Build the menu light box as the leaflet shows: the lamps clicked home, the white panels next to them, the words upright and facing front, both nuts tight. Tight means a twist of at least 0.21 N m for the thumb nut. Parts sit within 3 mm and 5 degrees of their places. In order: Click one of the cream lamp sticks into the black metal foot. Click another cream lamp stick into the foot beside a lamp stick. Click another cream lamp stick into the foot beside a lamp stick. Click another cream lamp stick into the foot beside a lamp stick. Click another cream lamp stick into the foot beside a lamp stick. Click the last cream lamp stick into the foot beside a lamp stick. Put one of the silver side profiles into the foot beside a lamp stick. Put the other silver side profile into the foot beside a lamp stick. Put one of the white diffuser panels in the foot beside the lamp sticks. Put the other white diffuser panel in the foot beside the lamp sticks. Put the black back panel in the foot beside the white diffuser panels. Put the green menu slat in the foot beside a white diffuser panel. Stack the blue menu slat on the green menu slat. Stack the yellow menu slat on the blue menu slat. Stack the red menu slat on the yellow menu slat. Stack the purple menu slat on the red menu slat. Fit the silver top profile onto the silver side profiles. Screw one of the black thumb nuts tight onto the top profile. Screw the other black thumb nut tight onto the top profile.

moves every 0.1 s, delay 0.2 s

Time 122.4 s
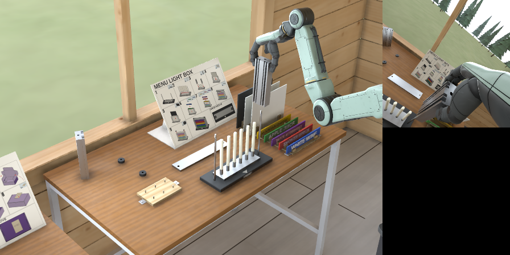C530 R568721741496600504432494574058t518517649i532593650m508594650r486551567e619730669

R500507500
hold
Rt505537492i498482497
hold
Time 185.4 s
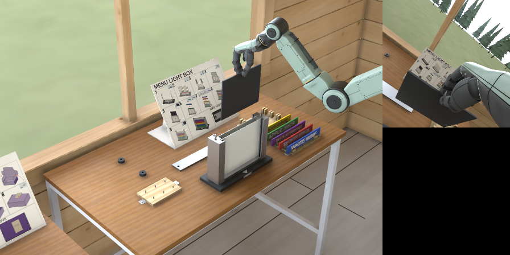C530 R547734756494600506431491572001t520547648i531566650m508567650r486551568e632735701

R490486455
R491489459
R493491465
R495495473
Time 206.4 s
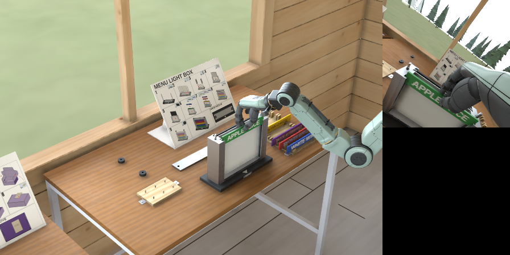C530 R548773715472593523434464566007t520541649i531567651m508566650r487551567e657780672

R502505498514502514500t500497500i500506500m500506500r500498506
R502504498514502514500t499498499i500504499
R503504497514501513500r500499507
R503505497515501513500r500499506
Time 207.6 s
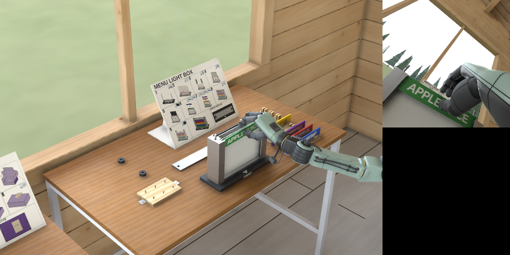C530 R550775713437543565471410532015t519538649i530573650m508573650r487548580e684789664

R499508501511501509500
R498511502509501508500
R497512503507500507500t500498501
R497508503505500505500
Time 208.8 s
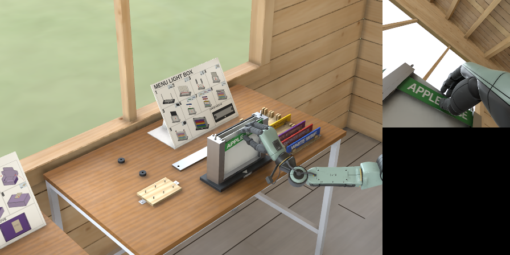C530 R551783712432516571489401511013t520540648i530573650m508573650r487548580e681788665

R497520504
R497514504t500495501
R497508504
hold
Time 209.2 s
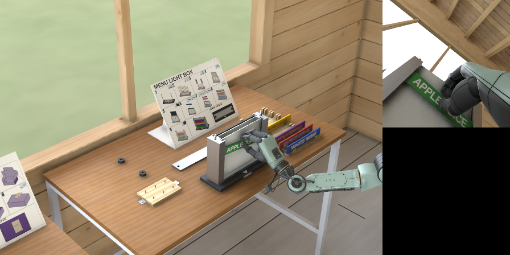C530 R551792712431516571489401511015t520538648i530573650m508573650r487548580e678788665

Rt499496501
hold
R498502504
R499510505t499497501
R499518506t499498501
R499523506
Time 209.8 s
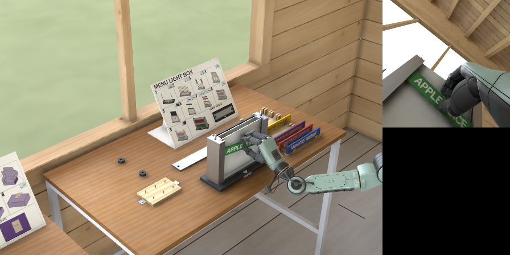C530 R551795712431516571489401512016t520537649i530573650m508573650r487548580e678787665

R498524505
R498520505
R497514505
R497507505t499497501
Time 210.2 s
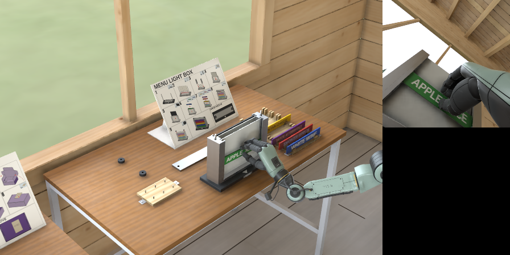C530 R552803712431516571489401511015t520539649i530573650m508573650r487548580e674787665

R497503504
hold
hold
R497508505
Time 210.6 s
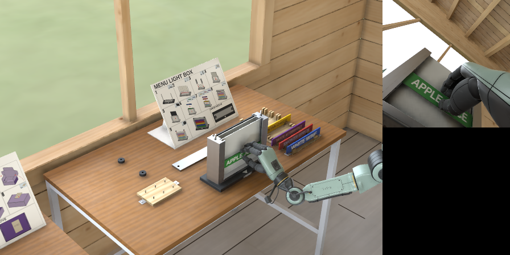C530 R551805712432516571489401512017t519537649i530573650m508573650r487548580e673786665

R497515505
R497520505t500498500
R497520504
R497517504t500498500
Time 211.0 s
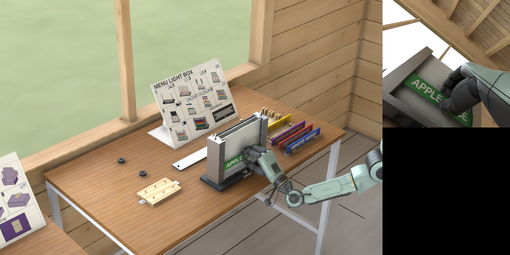C530 R552810712432516571489401512016t519538649i530573650m508573650r487548580e669785666

R497511504i501499500
hold
Rt500501500i500501500
R498501505t501503500i499499500m500498499
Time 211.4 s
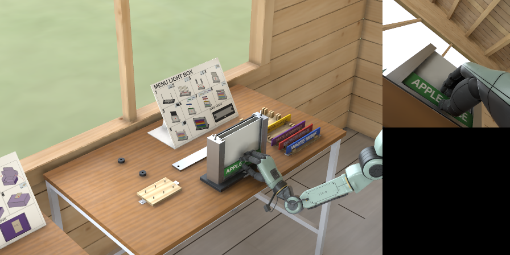C530 R551815712432516571489401511016t519538649i531573650m508573650r487548580e664783666

Rt501507498i499497499m500496498r500500498
R498500504r500500497
R499500503t501503499i500499499m500499499r500500498
R500500501t500497500i500503500m500503500r500500501
R504496497t500493501i500506501m500506501r500500503
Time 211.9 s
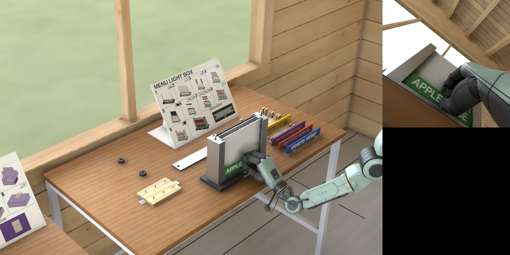C530 R551815712432516571489401512012t520541648i531572649m508572649r487548577e664783666

R508491493t500493501
R512488492498500499500i500503500r500500501
R514487493496500497500t500499500
R515486496496500496500m500501500
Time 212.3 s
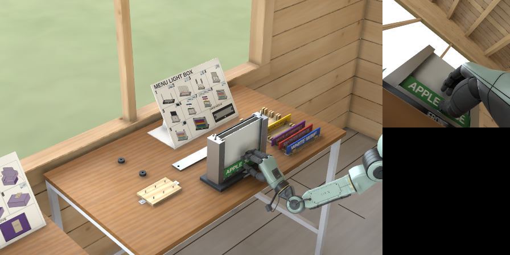C530 R554812710432518571488402513025t520534649i531578650m508577650r487548580e672786665

R515485501495500495500
R516484504494500494500
R517484506494500494500
R520485509493501494500
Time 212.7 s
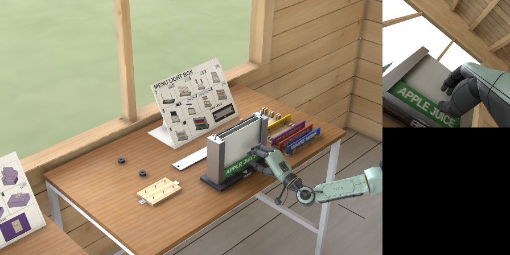C530 R561806710434529569480404521025t520534648i531578650m508578650r487548580e689789664

R523485515491501492500
R524485518490500491500
R523487518491500492500
R521490518493500493500
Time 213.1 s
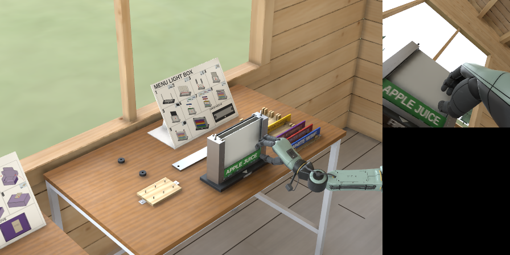C530 R571800715439546564469411534025t520534648i531578650m508578650r487548580e703790663

R519492518493500493500
R518494518493501493500
R518495518493501493500
R518496518493500493500
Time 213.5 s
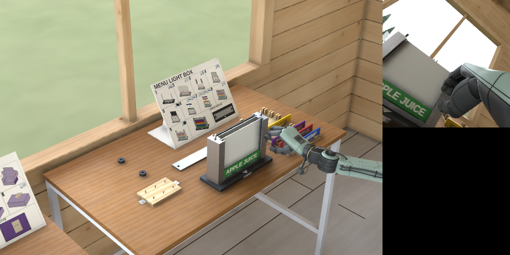C530 R580797723445560558459420544025t520534648i531578650m508578650r487548580e711790661

R518496518493500494500
R518498519493501493500
R518499520493501493500
R518499521493500493500
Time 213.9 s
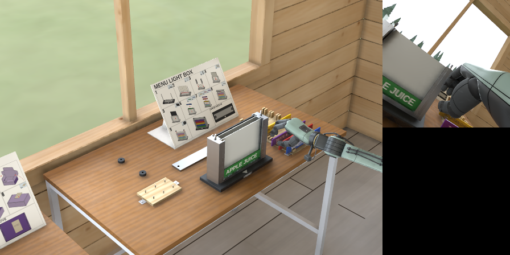C530 R588796731452571551452430552025t520534648i531578650m508578650r487548580e713789659

R519500521493500493500
R521501523492500492500
R523503527491500491500
R525504530490500490500
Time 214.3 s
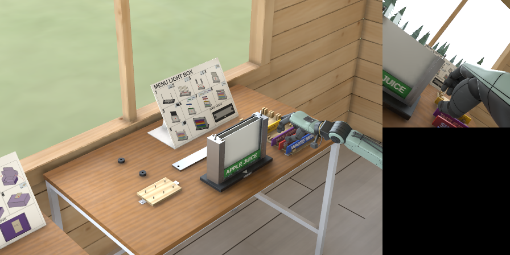C530 R597797740460581542444442559025t520534648i531578650m508578650r487548580e711790657

R528507534488500489500
R531509538487500488500
R532513539487500487500
R530517537488500487500
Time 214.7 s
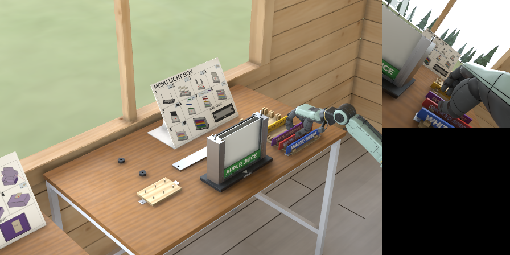C530 R610800755473593526436463567025t520534648i531578650m508578650r487548580e701790663

R523519529489500488500
R515520520491500491500
R507517511495501494500
R503513503
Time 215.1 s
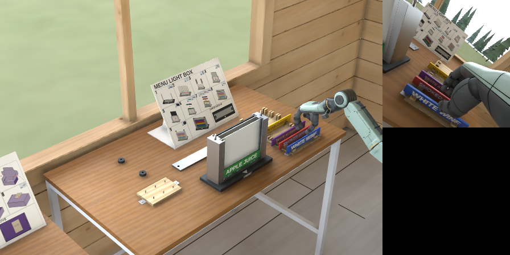C530 R621810768490599509431487571025t520534648i531578650m508578650r487548580e693789676

R501507499500500499500
R500503499
hold
hold
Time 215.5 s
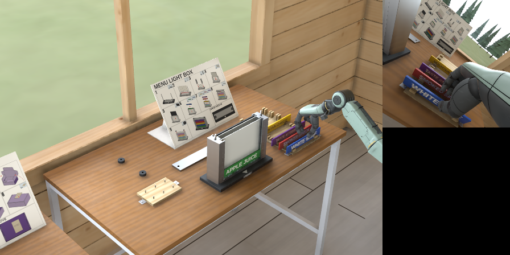C530 R622813768492599508431489572025t520534648i531578650m508578650r487548580e693789676

R500506500500501500500t500501500i500499500m500498500
R500513500t500504500i500496500m500495500
R500515500m500495500
R500512500t500504500i500496500m500495500
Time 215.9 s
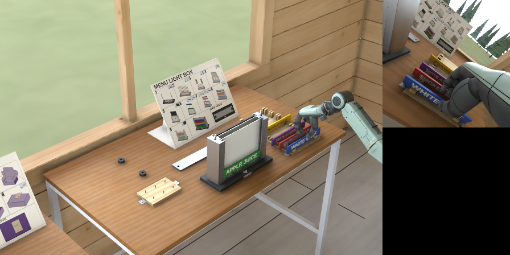C530 R622815768492599508432489572022t520536648i531577650m508576650r487548580e693789676

R500507500t500503500i500496500m500495500
R500504500t500503500i500496500m500495500
R500503500t500503500i500495500m500494500
R500503500t500504500i500495500m500494500
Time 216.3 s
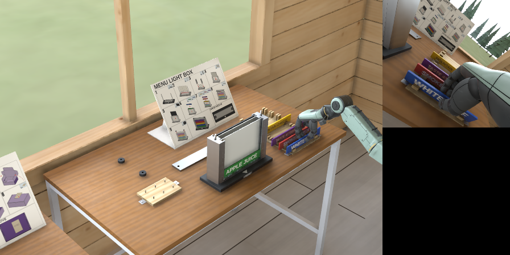C530 R622819768492599508432489572010t520541648i531571650m508569650r487548580e694789675

R500502500i500495500m500494500
R500502500t500501500i500495500m500499499
Rt500499500i500495500
Rt500504499i500499499m499496498r500500499
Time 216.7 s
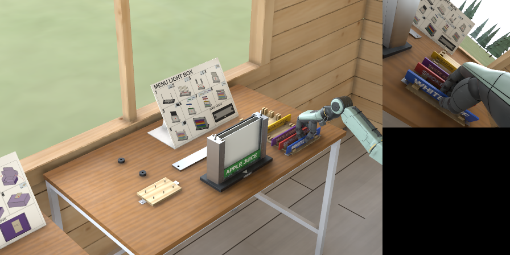C530 R621820768492599508432488572004t520542649i531566650m509565651r487548580e694789675

Rt501510497i499498498m499493498r500500497
Rt501514496i499496498m499492498r500500496
Rr500500496
Rm500493497r500500497
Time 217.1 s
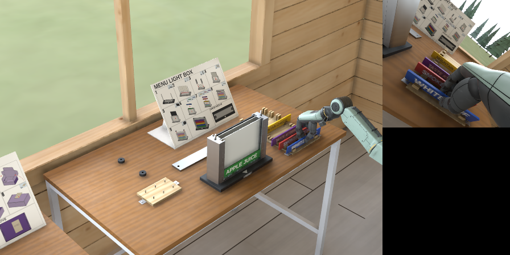C530 R621820768492599508432489572002t520544648i531565649m508564650r487548577e694789674

Rr500500497
Rr500500497
Rr500501497
Rr500501497
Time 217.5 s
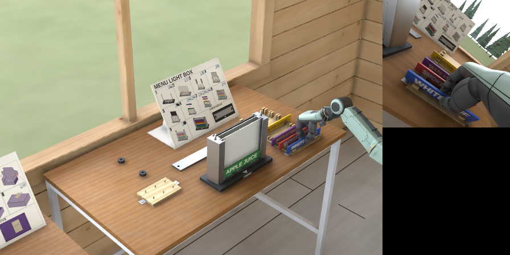C530 R622820768492599508432488572001t520544648i531564650m509564650r487548572e694789674

hold
R500499500r500501497
R501492499
R500484499
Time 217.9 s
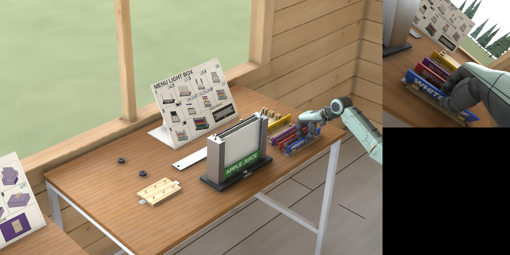C530 R622820768492599508432489572002t520544648i531564650m509564650r487550569e694789675

R499477499r500502499
R498473496
R493467489
R487463482
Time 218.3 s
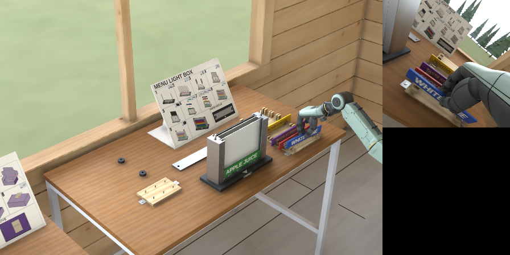C530 R621811767492599508432488572002t520544648i531565650m509564651r487552567e693789676

R482461476
R479461473
R476462472
R474464471
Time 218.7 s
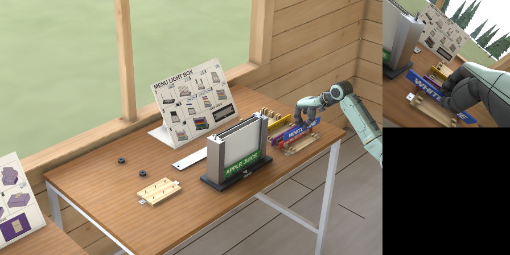C530 R614794758492599509432488572001t520544648i531565650m509564651r487552567e689788678

R471466471
R469468471499499500500
R467470472
R465472473
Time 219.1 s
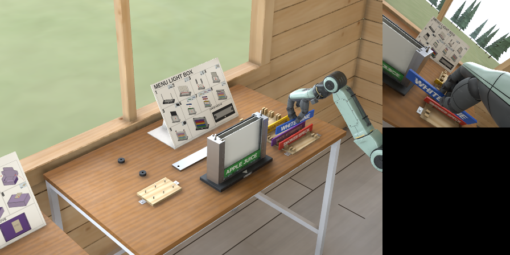C530 R600778743492599509432488572001t520544648i531565650m509564651r487552567e678786682

R462474474
R460477475
R459479476
R458481476
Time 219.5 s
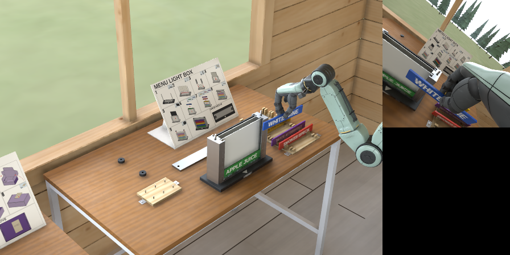C530 R586768733492599508432489572001t520544648i531565650m509564651r487552567e663780684

R456484477
R455487477
R455491478
R456495479
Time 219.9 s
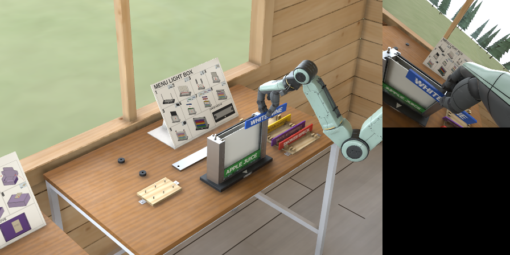C530 R564761722492599508431489572001t520544648i531565650m509564651r487552567e647773682

R463503483
R472509488
R485514493
R495515498
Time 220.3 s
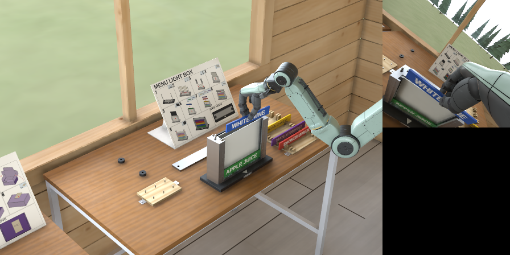C530 R550762715493599508431489572001t520544648i531565650m509564651r487552567e639768678

R500510500
hold
hold
R500500501
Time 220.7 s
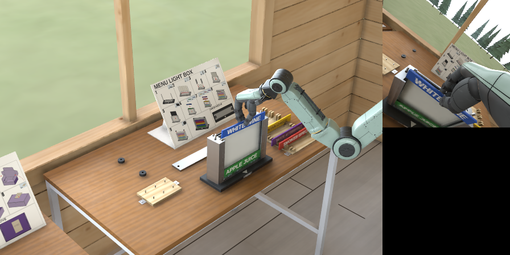C530 R548766714492599508431489572001t520544648i531565650m509564651r487552567e640769677

hold
R500498500
R500494500
R500493500
R500495500500498499500
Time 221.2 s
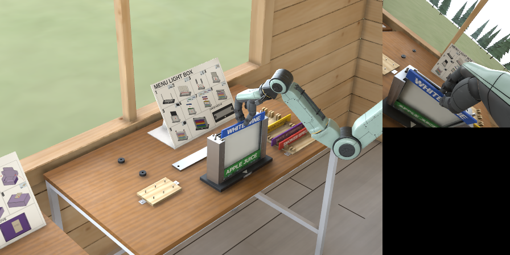C530 R548766715492599508431489572001t520544648i531565650m509564651r487552567e640769677

R500497501499496498500
R500498501499496498500
hold
hold
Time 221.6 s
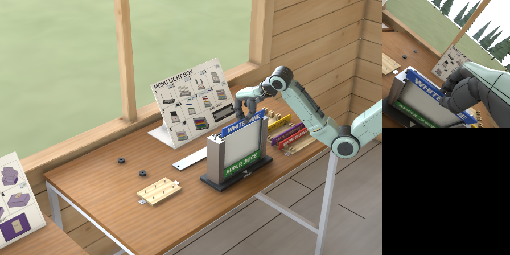C530 R548764715494600507428491569001t520544648i531565650m509564651r487552567e638767678

hold
R500502500499499500500t502512496
R500505500
R500506500499500500500
